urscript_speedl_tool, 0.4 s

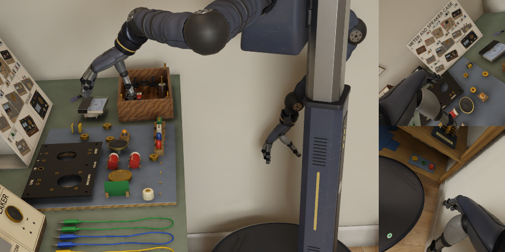R 301 1125 2025, 32 94 -10, -90 33 27, 96, tips 15 -12 123, 21 106 124, 4 106 125, -13 107 122, -28 104 102. L -235 643 1547, 0 100 0, 99 0 -12, 96, tips 15 12 123, 21 -106 124, 4 -106 125, -13 -107 122, -28 -104 102. Base. Camera 1658, -2 44 90, 100 4 0

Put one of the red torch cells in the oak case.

speedl(in_tool([0.000, 0.000, 0.000, 0.00, 0.00, 0.00]), a=5) # right
rq_move(0) # right
set_thumb([0.000, 0.000, 0.000]) # right
set_index([0.000, 0.000, 0.000]) # right
set_middle([0.000, 0.000, 0.000]) # right
set_ring([0.000, 0.000, 0.000]) # right
set_little([0.000, 0.000, 0.000]) # right
speedl(in_tool([0.000, 0.000, 0.000, 0.00, 0.00, 0.00]), a=5) # left
rq_move(0) # left
set_thumb([0.000, 0.000, 0.000]) # left
set_index([0.000, 0.000, 0.000]) # left
set_middle([0.000, 0.000, 0.000]) # left
set_ring([0.000, 0.000, 0.000]) # left
set_little([0.000, 0.000, 0.000]) # left
set_base([0.000, 0.000, 0.354])
